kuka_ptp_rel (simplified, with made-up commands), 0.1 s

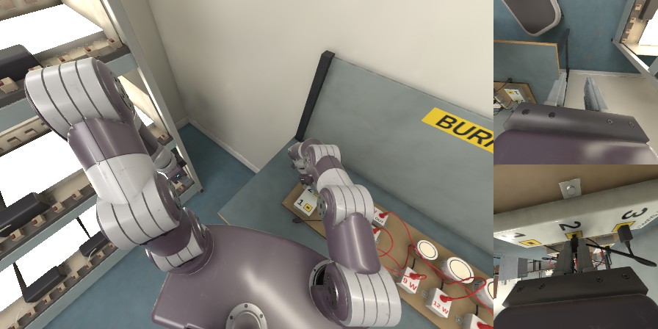R joints -14 79 17 50 146 -71 -26, 466 -205 76, -32 -63 -71, 89 -46 0, 13. L joints 42 4 30 127 36 20 -111, 286 330 264, 17 -12 -98, 57 82 0, 36. Torso joints 833. Base. Camera 9 19 895, 52 14 -84, 25 -97 0

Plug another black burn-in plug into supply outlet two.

R: PTP_REL {A1 0.01, A2 0.52, A3 -0.03, A4 -0.36, A5 -0.02, A6 0.10, A7 0.06}
R: GRIP(0.0)
L: PTP_REL {A1 -0.07, A2 0.09, A3 -0.05, A4 -0.04, A5 -0.05, A6 -0.01, A7 0.12}
